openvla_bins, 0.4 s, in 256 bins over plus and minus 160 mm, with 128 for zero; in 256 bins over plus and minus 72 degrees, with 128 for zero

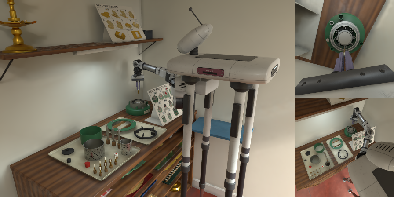R -86 -94 2012, 2 95 31, -100 1 2, 6. Base. Camera 1613, -2 -95 -31

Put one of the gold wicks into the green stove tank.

131 141 146 129 131 129 0 128 128 128
